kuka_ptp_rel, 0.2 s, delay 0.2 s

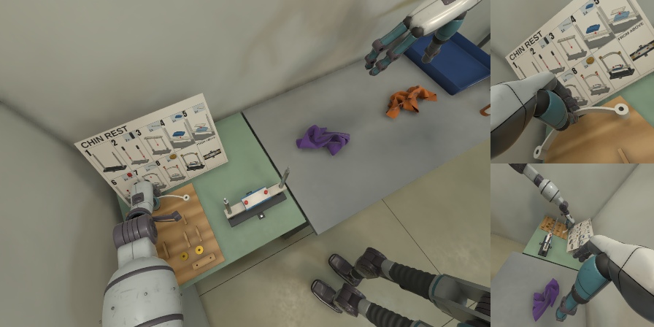R joints 86 82 -46 126 106 -72 -9, 514 -307 435, -1 0 -100, 59 81 0, 119, tips 21 -14 152, 30 130 154, 6 130 155. L joints 85 50 -83 74 72 -27 7, 888 340 67, 17 -6 -98, -92 36 -17, 0, tips 22 -48 153, 34 -66 155, 9 -67 154. Torso joints 506. Base. Camera 501 276 837, 28 -29 -91, -75 -66 -2

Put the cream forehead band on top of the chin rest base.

R: PTP_REL {A1 -0.10, A2 -0.02, A3 -0.08, A4 -0.04, A5 -0.05, A6 0.06, A7 -0.04}
L: PTP_REL {A1 2.25, A2 2.66, A3 0.88, A4 5.43, A5 -1.54, A6 -3.72, A7 3.31}
